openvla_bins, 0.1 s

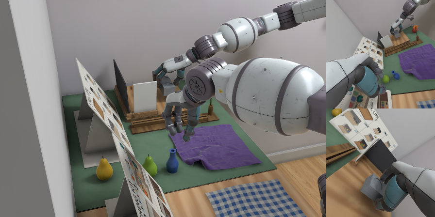R 12 -115 1600, -32 67 68, -93 -9 -35, 52, tips 20 20 153, 30 90 155, 6 93 154. L 54 67 1003, -1 86 51, 57 42 -70, 23, tips 22 -36 154, 30 -80 155, 6 -80 154. Base. Camera 807, 1 -86 -51

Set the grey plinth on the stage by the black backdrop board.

111 124 134 128 127 127 79 128 128 128 128 128 128 128 128 128 128 128 128 128 128 128 50 128 128 128 128 128 128 128 128 128 128 128 128
